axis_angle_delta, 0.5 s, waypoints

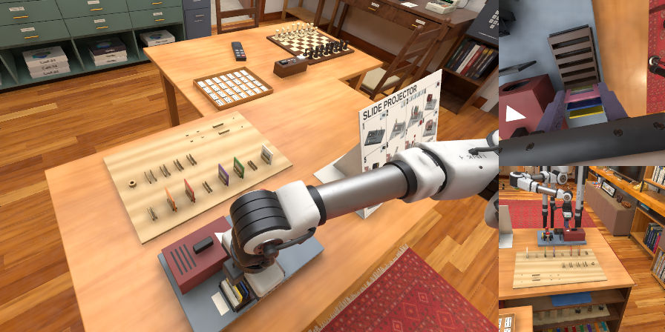R 545 127 72, 0 0 -100, -94 -35 0, 49. Base. Camera 402 205 578, 62 -24 -75, -26 -96 9

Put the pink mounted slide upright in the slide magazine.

position: 0.0 0.0 -0.1; rotation: 0.58 0.81 0.00 0.7; gripper: 6.4
base: 0.0 0.0 0.0
